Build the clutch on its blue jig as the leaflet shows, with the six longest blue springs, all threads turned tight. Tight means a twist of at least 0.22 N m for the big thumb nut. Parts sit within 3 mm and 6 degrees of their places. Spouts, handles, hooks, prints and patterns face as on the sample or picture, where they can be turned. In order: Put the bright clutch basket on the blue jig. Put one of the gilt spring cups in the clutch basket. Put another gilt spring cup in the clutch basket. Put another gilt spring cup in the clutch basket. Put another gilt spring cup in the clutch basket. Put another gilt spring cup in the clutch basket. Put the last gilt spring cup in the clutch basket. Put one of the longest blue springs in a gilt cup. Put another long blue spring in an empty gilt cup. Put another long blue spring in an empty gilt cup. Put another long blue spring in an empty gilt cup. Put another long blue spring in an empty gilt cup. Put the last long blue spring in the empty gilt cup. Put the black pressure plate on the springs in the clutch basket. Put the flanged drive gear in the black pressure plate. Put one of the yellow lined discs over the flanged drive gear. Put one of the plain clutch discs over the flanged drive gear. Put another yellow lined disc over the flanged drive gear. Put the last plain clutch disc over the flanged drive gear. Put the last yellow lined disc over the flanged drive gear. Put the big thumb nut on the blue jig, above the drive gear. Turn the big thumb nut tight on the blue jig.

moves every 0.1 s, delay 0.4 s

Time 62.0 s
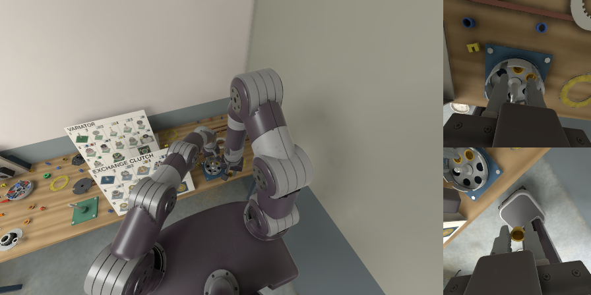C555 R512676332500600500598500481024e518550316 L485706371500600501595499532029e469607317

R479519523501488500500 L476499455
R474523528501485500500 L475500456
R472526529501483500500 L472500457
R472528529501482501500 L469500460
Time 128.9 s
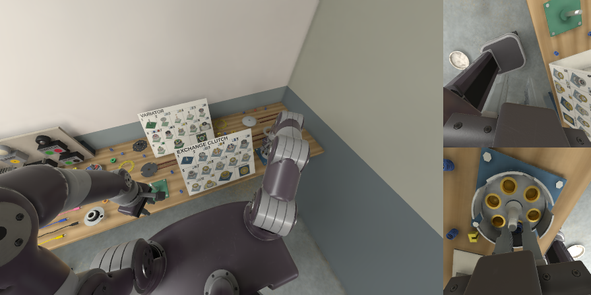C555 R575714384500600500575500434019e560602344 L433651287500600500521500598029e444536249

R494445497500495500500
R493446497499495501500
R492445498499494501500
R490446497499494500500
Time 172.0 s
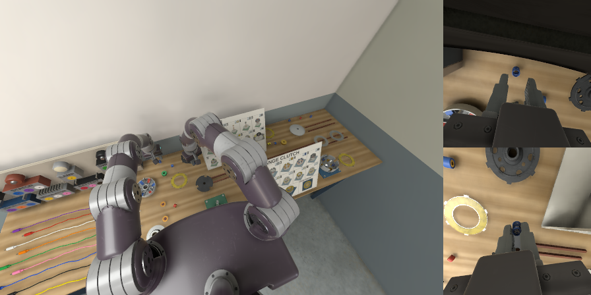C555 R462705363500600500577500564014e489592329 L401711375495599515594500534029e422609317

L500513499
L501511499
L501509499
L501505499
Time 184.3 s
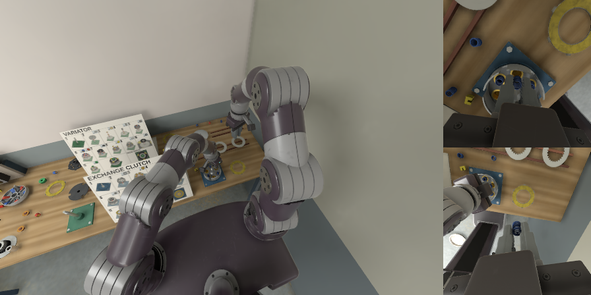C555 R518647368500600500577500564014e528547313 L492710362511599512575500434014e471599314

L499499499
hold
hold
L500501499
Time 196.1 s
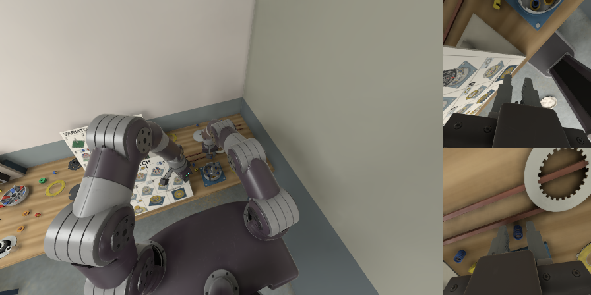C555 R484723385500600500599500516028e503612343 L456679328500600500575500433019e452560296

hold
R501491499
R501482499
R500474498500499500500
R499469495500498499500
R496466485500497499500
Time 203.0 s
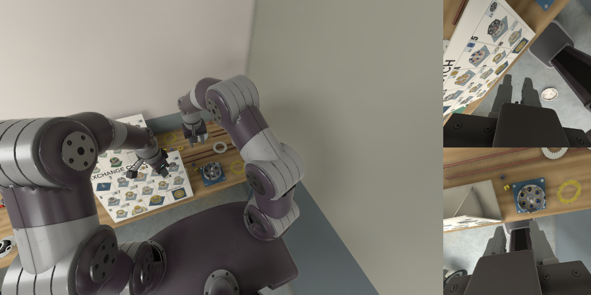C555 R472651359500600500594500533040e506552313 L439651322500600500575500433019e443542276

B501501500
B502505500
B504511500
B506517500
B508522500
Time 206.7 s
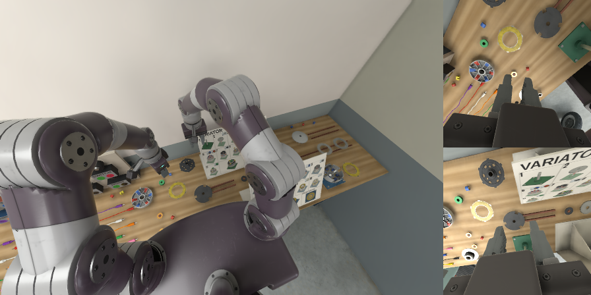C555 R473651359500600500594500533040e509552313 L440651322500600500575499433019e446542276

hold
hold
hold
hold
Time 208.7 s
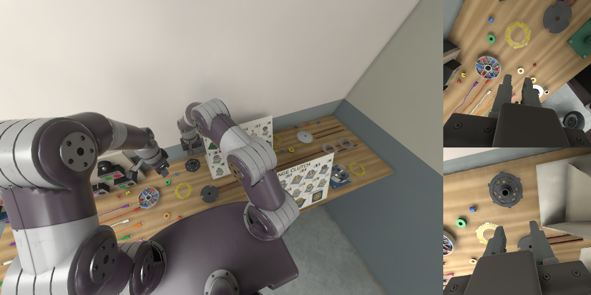C555 R463687366501600499594500533040e494577327 L439651322500600500575500433019e444542276

R494519503
R498505500
hold
hold
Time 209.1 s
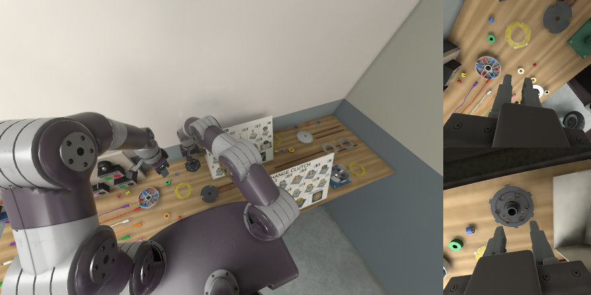C555 R457710371501600499594500533040e488601333 L440651322500600500575500433019e444542275

R498512500501500500500
R497525500
R498526499501499500500
R499520499
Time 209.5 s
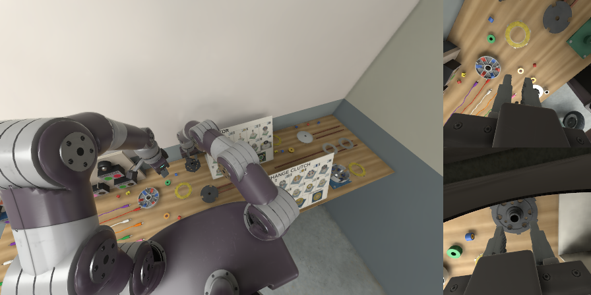C555 R456711371500600500594500533040e487603333 L440651322500600500575500433019e444542276

R500515499501500501500
R500511499
R500505499
R501501499
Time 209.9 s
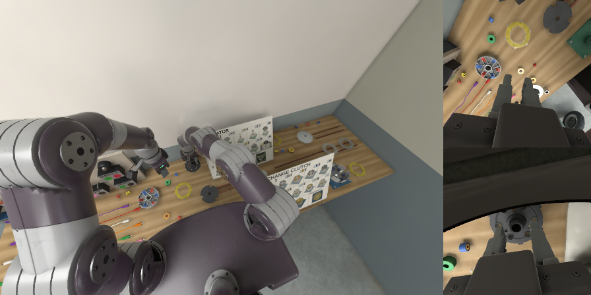C555 R455720371501600500594499534040e486611333 L440651322500600500575500433019e444542276

hold
R501499499500500500472
hold
hold
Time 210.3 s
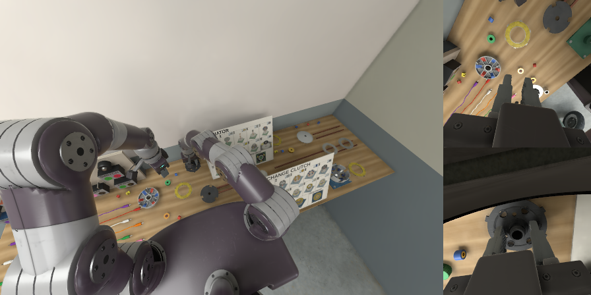C555 R455725371500600501594500533040e486616333 L440651322500600500575500433019e444542276

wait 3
R500491499
R500481499
R501471499
R501464498500499500500
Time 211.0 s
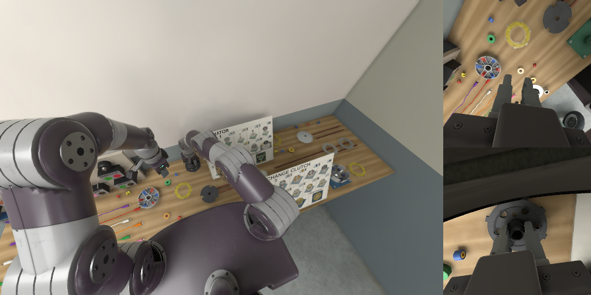C555 R455725371500600501594500533025e486616333 L440651322500600500575500433019e444542276

R501456496500498500500
R502450494499497500500
R502448493499497499500
R502448492499497499500
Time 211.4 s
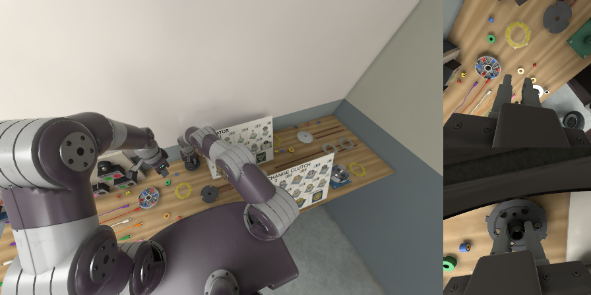C555 R455718371500600501594500533025e486609333 L440651322500600499575500433019e444542276

R503448491500497500500
R506449490500497500500
R514452487499497499500
R522456484499497499500
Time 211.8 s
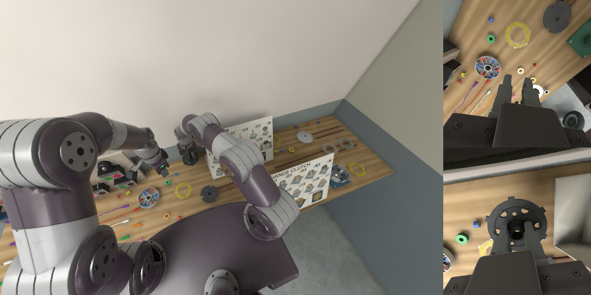C555 R455697369500600501593500537025e488590330 L440651322500600499575500433019e444542276

R531465481499497500500
R539475478499497500500
R544486477500497499500
R547494478500497499500
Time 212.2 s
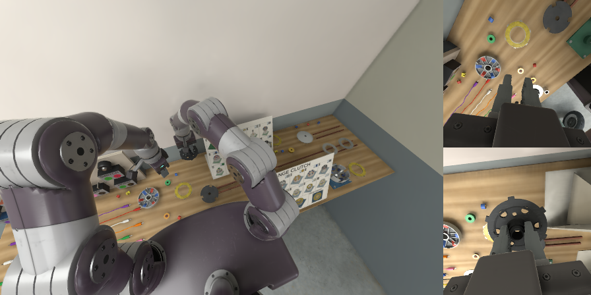C555 R458676365500600501591500541025e493572324 L440651322500600499575500433019e444542276

R549497480499497499500
R549499483499497499500
R550500488500496499500
R551499494500497499500
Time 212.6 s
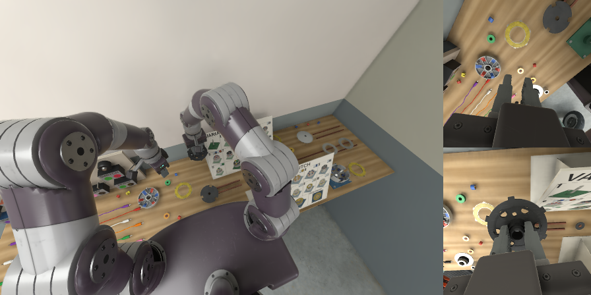C555 R473665357499600501589500545025e504557316 L439651322500600499575500433019e443542276

R551499502500497499500
R549501509500497499500
R546509514500497499500
R540518515500497499500
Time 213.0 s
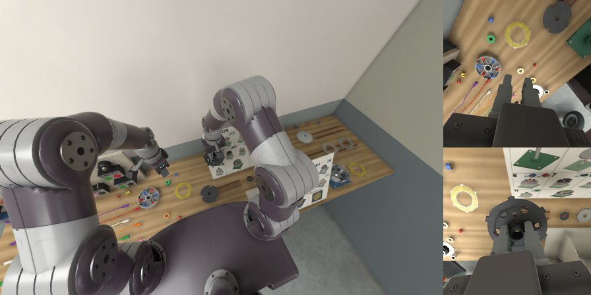C555 R495664350499600501587501550025e515551311 L439651322500600499575500433019e443542276

R527525512501497499500
R514527506501498499500
R505518501
hold
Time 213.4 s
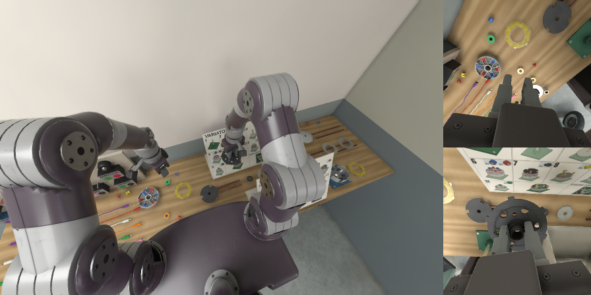C555 R518667354499600500584501554025e527552317 L439651322500600500575500433019e443542276

hold
hold
hold
hold
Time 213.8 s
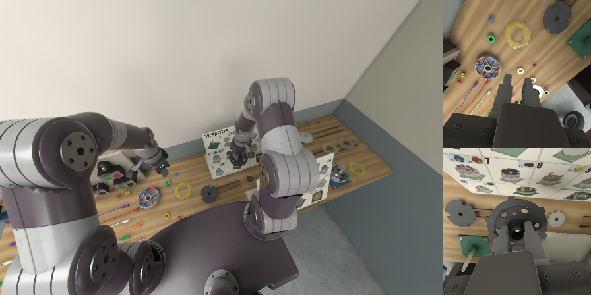C555 R523677356500600500583500556025e528558322 L439651322500600499575500433019e443542276

hold
R499499500
hold
hold
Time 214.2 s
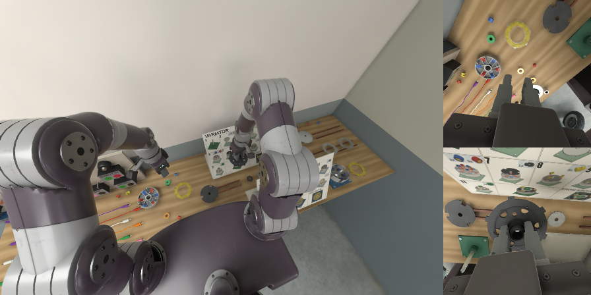C555 R523677356500600500583500556025e528558322 L439651322500600500575500433019e443542276

hold
B499498500
B498490500
B496480500
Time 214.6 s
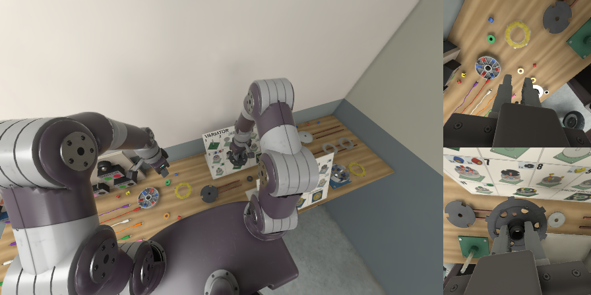C555 R523677357500600500583500556025e528558322 L439651322500600499575500433019e443542276

B493469500
B491460500
B489452499
B488446499
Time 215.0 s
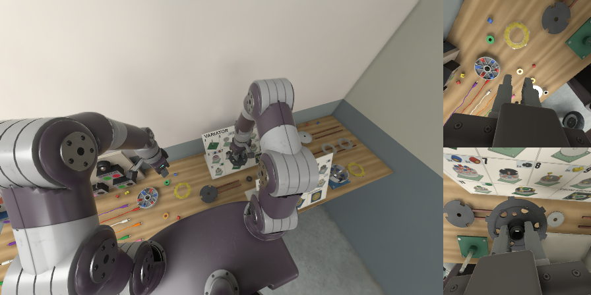C555 R524677357500600500583499556025e529558322 L440651322501600500575499433019e444542276

B487440500
B486438500
B486436499
B486437499
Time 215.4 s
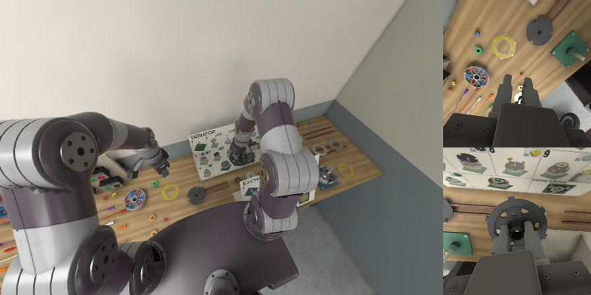C555 R524677356500600500583500556025e526558322 L440651322500600500575500433019e441542275

B486439500
B487442500
R499498498 B489449499
B490455499
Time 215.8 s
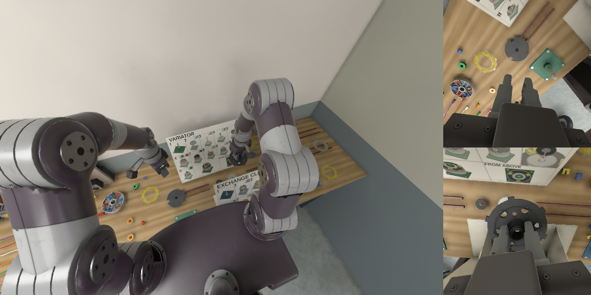C555 R523677357500600500583500556025e528558322 L439651322500600499575500433019e443542276

B492465500
B495475500
B497484500
hold
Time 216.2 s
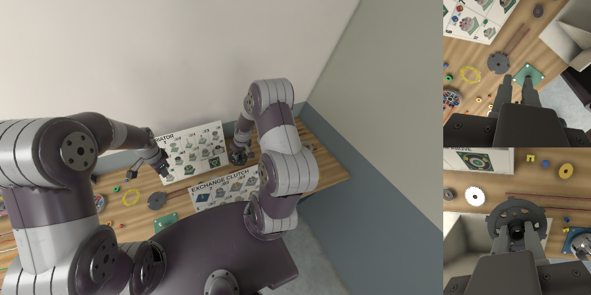C555 R522677356500600500583500556025e527558322 L439651322500600499575500433019e442542276

hold
hold
hold
hold
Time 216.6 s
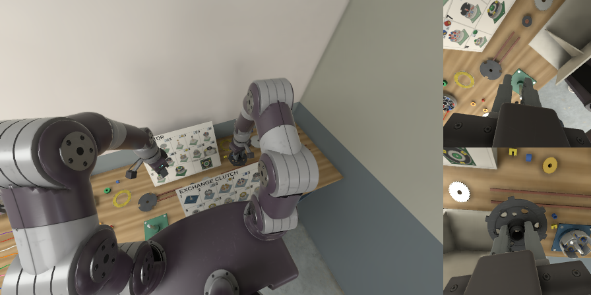C555 R522677356500600500583500556025e526558322 L438651322500600499575500433019e441542276

hold
hold
hold
hold
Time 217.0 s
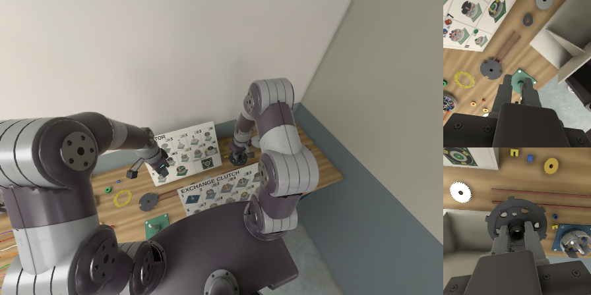C555 R524677357500600500583500556025e529558322 L440651322500600500575500433019e444542276

R499482498500499500500
R500465498500498500500
R503454498500498500500
R507450499500498500500
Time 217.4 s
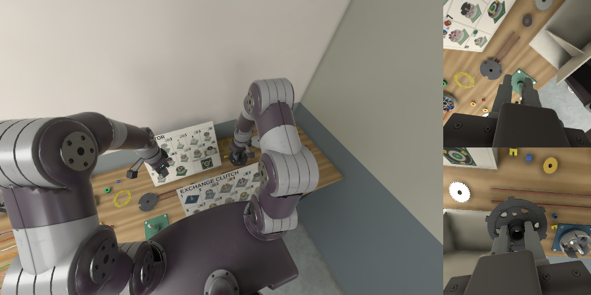C555 R523677357500600500583500556025e528558322 L439651322500600499575500433019e443542276

R516450502500497500500
R526457504500497500500
R537469507500497500500
R546481509499497500500
